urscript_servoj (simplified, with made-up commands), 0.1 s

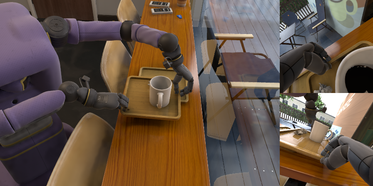R joints 98 -16 -89 75 -151 45 -99, 537 302 62, 10 52 -85, 75 52 40, 4, tips 18 26 105, 26 45 106, 7 46 106. L joints 75 72 -41 89 64 -84 59, 610 527 62, -1 -28 -96, -70 -68 21, 3, tips 17 -31 105, 26 -50 106, 7 -50 106. Torso joints 132. Camera 1066 -39 703, -58 46 -67, 63 78 0
right: servoj([1.7085, -0.2750, -1.5511, 1.3104, -2.6343, 0.7785, -1.7345])
right: rq_move(244)
right: set_thumb([0.018, 0.026, 0.105])
right: set_index([0.026, 0.045, 0.106])
right: set_middle([0.007, 0.046, 0.106])
left: servoj([1.3054, 1.2482, -0.7133, 1.5474, 1.1122, -1.4704, 1.0258])
left: rq_move(246)
left: set_thumb([0.017, -0.031, 0.105])
left: set_index([0.026, -0.050, 0.106])
left: set_middle([0.007, -0.050, 0.106])
set_torso([0.132])

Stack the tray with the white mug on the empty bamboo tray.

right: servoj([1.6873, -0.3484, -1.5565, 1.3434, -2.7115, 0.8676, -1.6582])
right: rq_move(255)
right: set_thumb([0.022, 0.060, 0.088])
right: set_index([0.026, 0.023, 0.089])
right: set_middle([0.007, 0.033, 0.100])
left: servoj([1.1888, 1.4216, -0.6813, 1.6490, 1.2318, -1.3840, 1.0309])
left: rq_move(255)
left: set_thumb([0.021, -0.062, 0.088])
left: set_index([0.026, -0.026, 0.091])
left: set_middle([0.007, -0.036, 0.099])
